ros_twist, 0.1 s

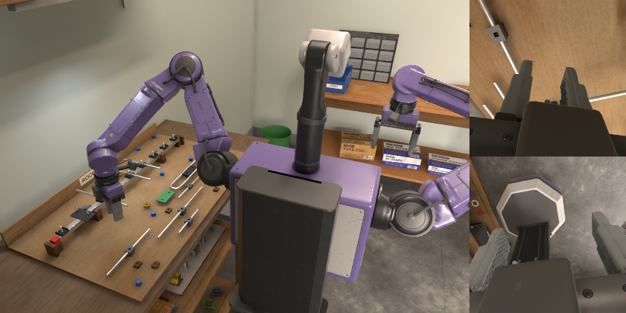R 380 -189 300, 0 0 -100, 0 -100 0, 94. L -45 552 125, 0 1 -100, 46 89 1, 34. Base. Camera -698 -145 859, 78 35 -52, 40 -92 -1

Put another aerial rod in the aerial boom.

right_twist: {linear: {x: 0.000, y: 0.000, z: 0.000}, angular: {x: 0.00, y: 0.00, z: 0.00}}
right_gripper: {position: 0.094}
left_twist: {linear: {x: -0.064, y: -0.097, z: -0.025}, angular: {x: 0.00, y: 0.00, z: 0.75}}
left_gripper: {position: 0.034}
cmd_vel: {linear: {x: 0.000, y: 0.000}, angular: {z: 0.00}}
